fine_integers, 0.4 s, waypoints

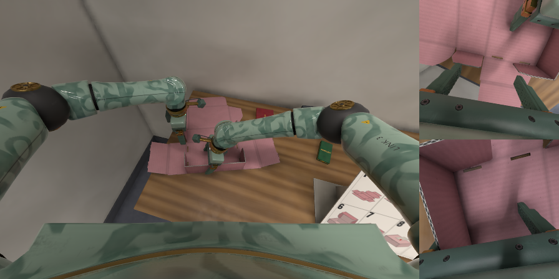R 402 11 816, -1 32 -95, 100 8 2, 99. L 487 108 912, 0 -1 -100, -100 -6 0, 96. Base. Head 0 57. Camera 109 -1 1436, 54 0 -84, 0 -100 0
40175,1079,81635,-19611,-21266,-3393,9901,48716,10825,91241,22808,-21506,139,9554,0,0,0,16,10000

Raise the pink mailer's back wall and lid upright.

40196,1097,80651,-19591,-21151,-3273,9959,53299,11201,89656,23074,-21323,265,9554,12,14,1,37,10001
